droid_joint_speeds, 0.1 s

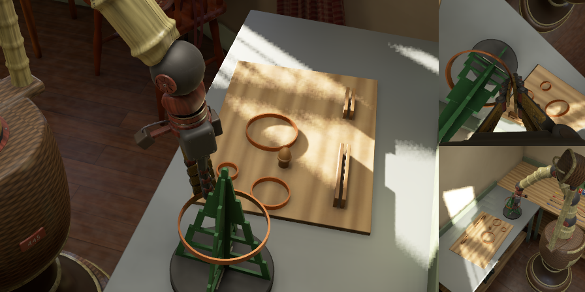R joints -23 9 20 113 8 31 -47, 495 214 163, 10 11 -99, -89 46 -4, 3. Torso joints 170. Camera 969 -324 963, -46 55 -70, 76 65 1

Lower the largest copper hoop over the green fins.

[-0.01, 0.19, 0.16, -0.04, 0.10, -0.31, -0.10, 1.00, 0.000]
